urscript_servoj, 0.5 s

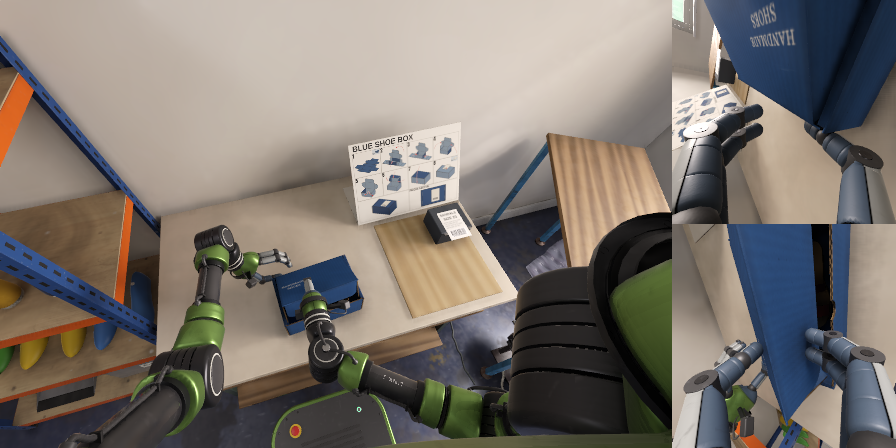R joints -52 -22 107 -76 -53 -95, 415 -40 153, 59 -1 -81, -81 2 -59, 46, tips 0 -32 145, 12 31 147, -12 31 146. L joints -6 20 61 16 -90 -78, 546 24 106, -6 -82 -58, -22 57 -79, 45, tips 0 31 145, 12 -31 147, -12 -31 146. Torso joints 759. Base. Head -16 56. Camera 101 -20 972, 54 -15 -83, -28 -96 0
servoj([-0.9049, -0.3755, 1.8653, -1.3266, -0.9250, -1.6550]) # right
rq_move(162) # right
set_thumb([0.000, -0.032, 0.145]) # right
set_index([0.012, 0.031, 0.147]) # right
set_middle([-0.012, 0.031, 0.146]) # right
servoj([-0.1124, 0.3495, 1.0655, 0.2785, -1.5747, -1.3686]) # left
rq_move(164) # left
set_thumb([0.000, 0.031, 0.145]) # left
set_index([0.012, -0.031, 0.147]) # left
set_middle([-0.012, -0.031, 0.146]) # left
set_torso([0.759])
set_base([0.000, 0.000, 0.0000])
set_head([-0.2807, 0.9770])

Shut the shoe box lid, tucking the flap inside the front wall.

servoj([-0.9667, -0.3636, 1.8438, -1.2388, -1.0316, -1.6643]) # right
rq_move(165) # right
set_index([0.012, 0.031, 0.146]) # right
set_middle([-0.012, 0.029, 0.146]) # right
servoj([-0.1127, 0.3519, 1.0415, 0.2804, -1.5551, -1.3712]) # left
rq_move(161) # left
set_thumb([0.000, 0.033, 0.146]) # left
set_index([0.012, -0.032, 0.147]) # left
set_middle([-0.012, -0.030, 0.147]) # left
set_base([0.000, 0.000, -0.0001])
set_head([-0.2790, 0.9776])
